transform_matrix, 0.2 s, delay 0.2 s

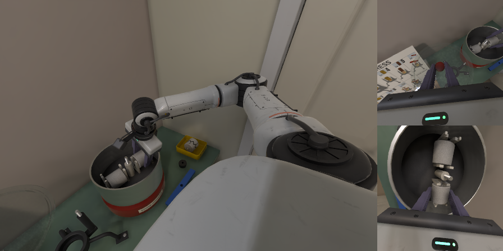R 478 -324 142, 34 -6 -94, 92 -17 34, 55. L 471 46 317, 54 -26 -80, -43 -90 0, 28. Base. Camera 115 -75 598, 41 -68 -60, -86 -52 0
right matrix: 0.182 0.923 0.339 0.478 0.983 -0.172 -0.060 -0.324 0.003 0.344 -0.939 0.142; gripper: 0.055
left matrix: 0.727 -0.426 0.538 0.471 -0.340 -0.905 -0.256 0.046 0.596 0.003 -0.803 0.317; gripper: 0.028
base: 0.000 0.000 0.000

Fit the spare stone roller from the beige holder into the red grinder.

right matrix: 0.182 0.923 0.340 0.478 0.983 -0.172 -0.059 -0.324 0.004 0.345 -0.939 0.133; gripper: 0.045
left matrix: 0.727 -0.426 0.539 0.471 -0.340 -0.905 -0.257 0.046 0.597 0.004 -0.802 0.317; gripper: 0.000
